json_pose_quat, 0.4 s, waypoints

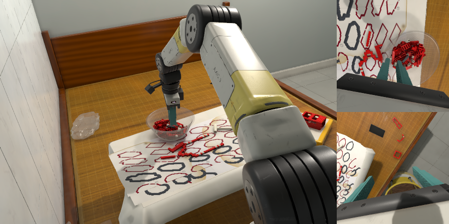R 655 23 616, 0 0 -100, 0 -100 0, 110. L 629 621 379, 14 10 -99, 82 55 17, 20. Camera -236 168 976, 76 41 -50, 43 -90 -9
{"right": {"position": [0.655, 0.023, 0.616], "rotation": [0.001, 1.000, 0.000, -0.001], "gripper": 0.110}, "left": {"position": [0.629, 0.621, 0.379], "rotation": [0.036, 0.467, 0.880, 0.077], "gripper": 0.020}}

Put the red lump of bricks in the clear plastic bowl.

{"right": {"rotation": [0.000, 1.000, 0.000, 0.000]}, "left": {"position": [0.608, 0.599, 0.378], "rotation": [0.025, 0.578, 0.810, 0.099], "gripper": 0.037}}
